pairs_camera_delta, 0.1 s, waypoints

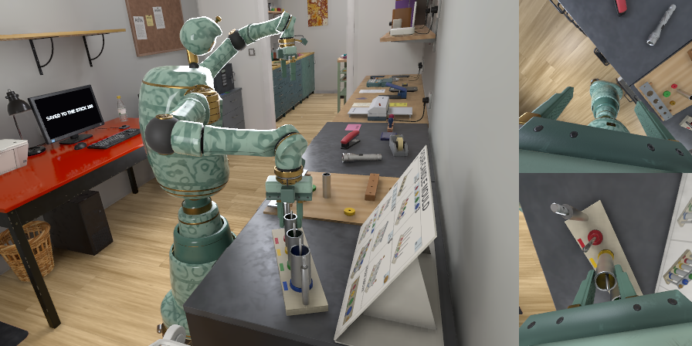R 80 126 890, 7 93 37, 98 0 -19, 33. L 125 -417 1497, 8 92 38, 24 35 -90, 110. Base. Camera 569, -8 -92 -38

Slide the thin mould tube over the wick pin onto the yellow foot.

R: position x=+1 y=+13 z=+5 rotation rx=+0.3 ry=+0.2 rz=-0.3 grip=-33 | L: position x=+0 y=+0 z=+0 | base forward=+0 left=+0 turn_left=+0.0
